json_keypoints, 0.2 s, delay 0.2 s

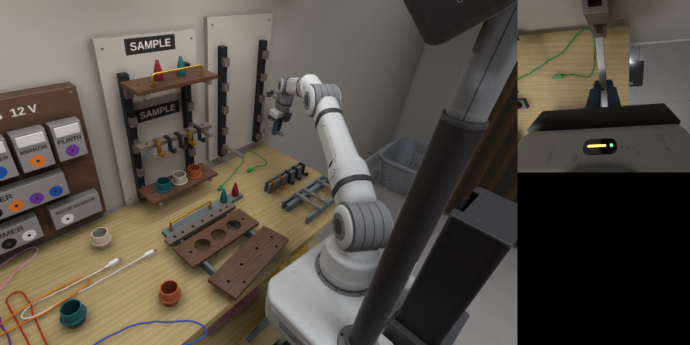R 718 -382 149, 17 1 -99, 9 -100 0, 11. Base. Camera -169 586 793, 59 -59 -55, -67 -74 8
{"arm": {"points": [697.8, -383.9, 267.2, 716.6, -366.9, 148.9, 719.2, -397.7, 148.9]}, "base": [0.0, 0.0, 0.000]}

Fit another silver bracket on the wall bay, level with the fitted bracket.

{"arm": {"points": [721.5, -383.1, 266.6, 741.2, -371.5, 148.3, 742.9, -391.4, 148.4]}}
